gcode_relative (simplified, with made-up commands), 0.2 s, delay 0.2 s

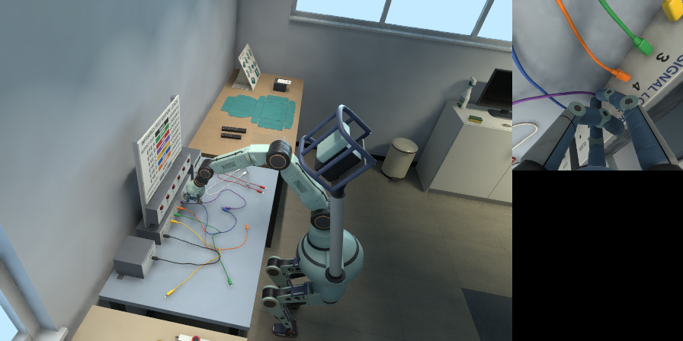R 632 -17 48, 40 -1 -92, 92 -1 40, 12, tips 0 27 105, 7 1 146, -8 1 147. Base. Camera 212 1174 1236, 6 -79 -61, -98 -16 10

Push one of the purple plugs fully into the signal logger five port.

G91 G1 X5.7 Y-7.6 Z23.4 A0.0 B0.0 C0.0 S16.6
M100 (index) -0.8 -15.0 -5.3
M100 (middle) 1.1 -13.8 -3.9
